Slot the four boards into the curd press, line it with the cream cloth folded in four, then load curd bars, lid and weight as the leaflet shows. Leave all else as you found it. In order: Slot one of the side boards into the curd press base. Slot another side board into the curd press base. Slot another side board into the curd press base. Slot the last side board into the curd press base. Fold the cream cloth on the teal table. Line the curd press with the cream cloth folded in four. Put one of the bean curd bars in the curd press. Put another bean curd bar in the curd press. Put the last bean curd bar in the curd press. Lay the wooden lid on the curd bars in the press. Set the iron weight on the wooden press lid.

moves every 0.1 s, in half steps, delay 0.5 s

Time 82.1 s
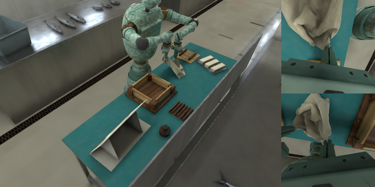C545 R555751605502600505465506406002e502685553 L584770638497600496439502579002e629713699

R477456491514536497500 L510406528497492505500
R477456491514536497500 L511406527498492506500
R478456493512536496500 L511406527498492506500
R478458493512534496500 L511410527497492505500
R480464494512530496500 L508422524498492503500
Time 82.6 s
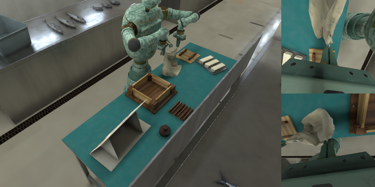C545 R549740603509598515436518425002e488685549 L587745646493599491433502574002e632701710

R485474497508522498500 L505442518498494503500
R492486497504512501500 L503468509
R498494499
hold
hold
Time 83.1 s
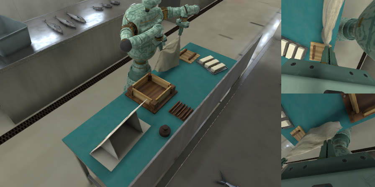C545 R543728601519595523416528453002e473685547 L590720653490599486427502569002e631689719

hold
L500498500
hold
hold
hold
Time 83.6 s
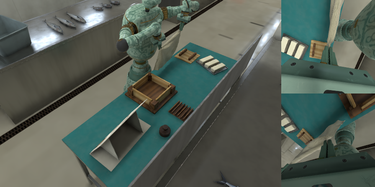C545 R541724600522594524412530464002e469685548 L591712655488598485426501567002e631685722

hold
hold
hold
hold
hold
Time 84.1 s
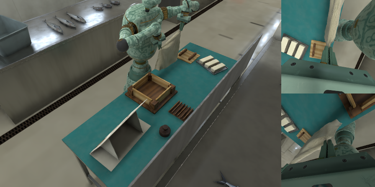C545 R541724600522594524412530464002e469685548 L591712655488598485426501567002e631685722

hold
hold
hold
hold
hold
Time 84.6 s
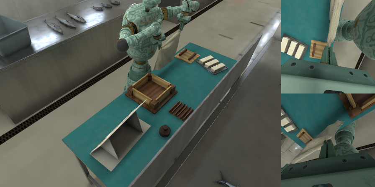C545 R541724600522594524412530464002e469685548 L591712655488598485426501567002e631685722

hold
hold
hold
hold
hold
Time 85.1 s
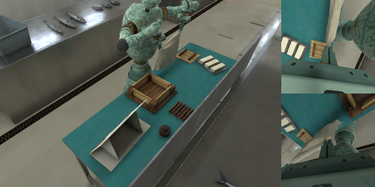C545 R541724600522594524412530464002e469685548 L591712655488598485426501567002e631685722

hold
hold
hold
hold
hold
